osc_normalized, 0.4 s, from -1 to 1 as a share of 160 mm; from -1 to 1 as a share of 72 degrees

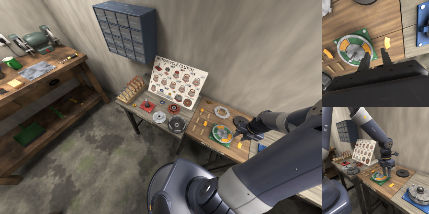R 448 -87 76, 0 1 -100, -2 -100 -1, 33. Base. Camera 2 193 715, 49 31 -81, 53 -85 0

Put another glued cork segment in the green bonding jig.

[-0.029, -0.237, -0.212, 0.004, -0.001, -0.077, 0.39, 0.000, 0.000, 0.000]
